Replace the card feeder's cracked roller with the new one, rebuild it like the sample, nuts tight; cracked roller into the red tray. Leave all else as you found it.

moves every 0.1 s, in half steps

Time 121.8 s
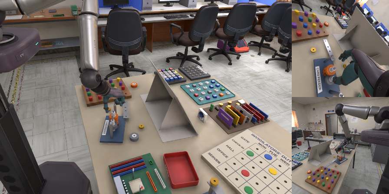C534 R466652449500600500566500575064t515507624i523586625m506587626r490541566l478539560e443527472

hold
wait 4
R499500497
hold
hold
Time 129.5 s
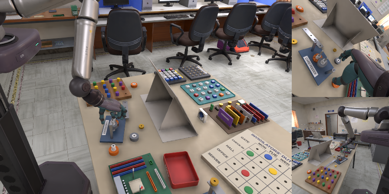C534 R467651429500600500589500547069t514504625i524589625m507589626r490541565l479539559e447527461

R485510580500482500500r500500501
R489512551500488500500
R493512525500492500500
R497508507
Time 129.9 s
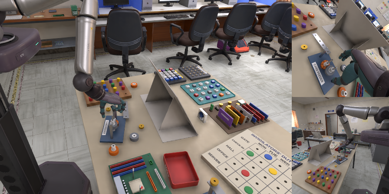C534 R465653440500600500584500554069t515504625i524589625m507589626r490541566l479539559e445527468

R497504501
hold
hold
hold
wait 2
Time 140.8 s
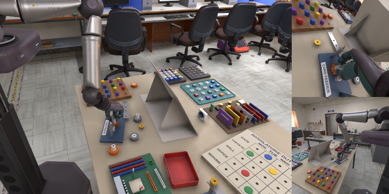C534 R465672449500600500567500575009t516533624i524557625m507558625r490540563l479540557e446543468

R498492499t501514496r500500497l500500498
R498482499r500500497l500500498
R499464497r500500497l501501498
R499448497e494458511
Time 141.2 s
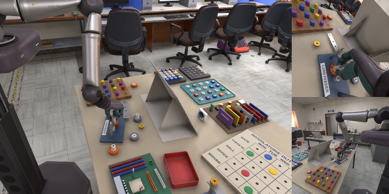C534 R465668449500600500567500575009t516533624i524557625m506558625r490540559l479540554e446541468

R499436497r500501497l500501498
R496432499
R497432497
R497436497r500501499l500501498
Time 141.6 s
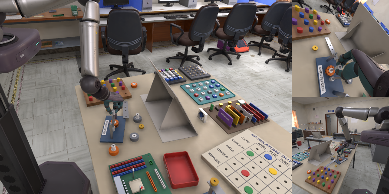C534 R465657449500600500567500575009t516533624i524557625m506558625r490541557l479541552e444531470

R499448497
R499462497
R498478499t500514496r499502499
hold
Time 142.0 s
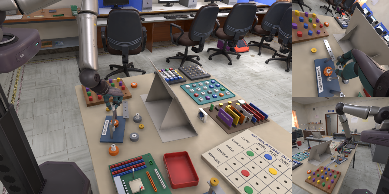C534 R465651449500600500567500575009t516533624i524557625m506558625r490542556l478542551e443524470

hold
hold
R505490508500496500500
R515482523500490500500e488488515
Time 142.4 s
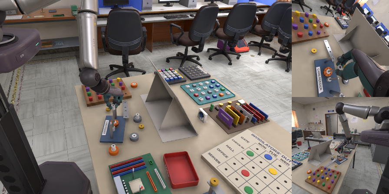C534 R465650450500600500566500575009t515533625i524557625m506558625r490543556l478542551e443524471

R533482549500482500500e484486526
R546488571503476499500e482490532
R559494588503472499500
R562500596501472498500
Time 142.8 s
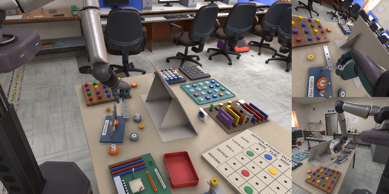C534 R474648463500600500555499584009t515533625i524557625m506558625r490543556l478542551e440522475

R564506601501470498500
R563516599501472498500
R558536590501472498500
R553558580501472498500e504576517
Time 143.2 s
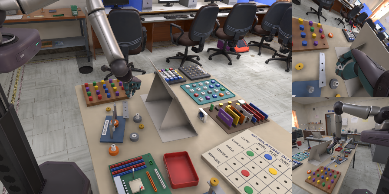C534 R485652479501600500540499592009t515533625i524557625m506558625r490543556l478542551e438525479

R541584562501472498500
R529598547501472498500
R517604530501476498500
R507600515503482499500
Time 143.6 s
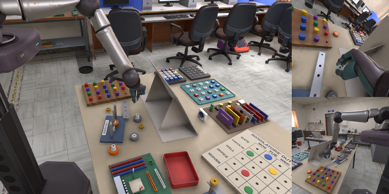C534 R490669487501600500524499597009t515533625i524557625m506558625r490543556l478542551e440543479

R502582505503488499500
R498562499
R499538497t499514495i499493498
R499522497
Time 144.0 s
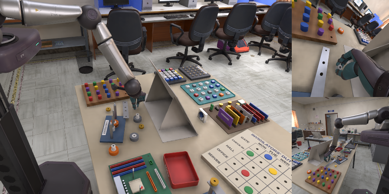C534 R490680488501600501521498598009t515533624i524557625m505558625r490543556l478542551e441555476

R498510499
hold
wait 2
R499498497t500507498i499497499m500496498
R499496497t501500500i500501500m500499500
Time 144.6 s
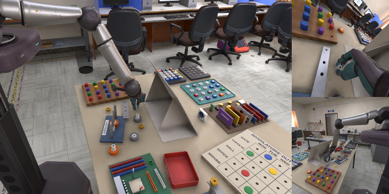C534 R490680488501600502521498598009t515533624i524556625m505558625r490543556l478542551e441556475

Rt500498500i500502500m500502500
Rt500496500i500504500m500504500
R498488499t499490500i501513500m500512500r500499502l500499501
R498480499t500479500i500525500m500524500r501497503l501497503
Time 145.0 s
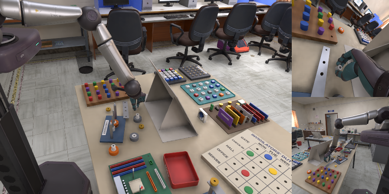C534 R490680488501600501521498598019t515528624i524562625m505563626r490543556l478542551e441556475

R498472499t500473500i500530500m500529500r500498506l500499504
R497466497500502500500t501480500r500499504l500499503
R496446494500506500500m501510499l500499506
R495420492500510500500i499503500r500500502
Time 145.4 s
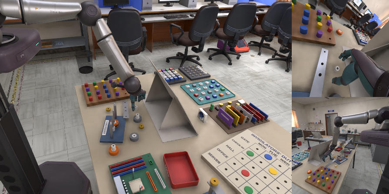C534 R490674488501600501522498598074t515502625i524591626m506591626r490541561l478539556e441550477

R489400485499516502500r500500502l501500504
R480392473499522502500r500500502e483392521
R468398456499526502500r500500502e482396514
R458410437499528502500r500500502
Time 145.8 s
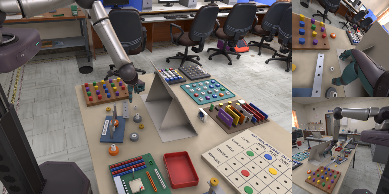C534 R488657484501600501533499594075t515501625i523592626m506592625r490540564l479539560e439533480

R447432420499528502500r500500502
R440454409499528502500
R434476402499528502500
R433490400500528500500e511486476
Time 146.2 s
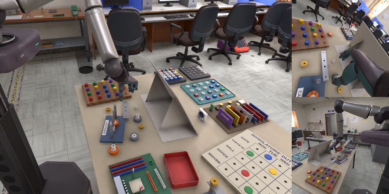C534 R478648470501600501548499587075t515501625i523592626m506592625r490540566l479539560e438521477

R432498397500528500500
R435504401500526500500
R446520417499524502500
R460534442499520502500
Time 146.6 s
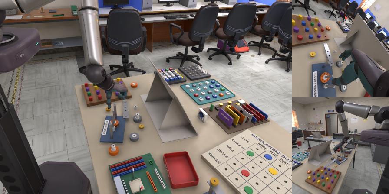C534 R468649453501600500562499579075t515501625i523592626m506592625r490540566l479539560e442522472

R478534468
R489526485500508500500
hold
hold
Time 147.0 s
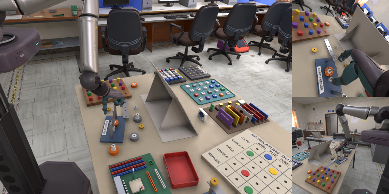C534 R465654450500600500567500575075t515501625i523592626m506592625r490540566l479539560e444527470

hold
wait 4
R499516497t500504500i500496500m500495500
R499534497
R499554497t500504500m500495500e508550501
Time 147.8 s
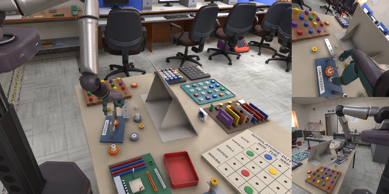C534 R465656449500600500567500574069t515504625i523589626m506588625r490540566l479539560e444529469

R498560499500500500500t500504500i500496500m500495500
R498564499t500504500m500495500
R498564499t499504500i500496500m500495500
R499566497t499504500i500496500m500495500
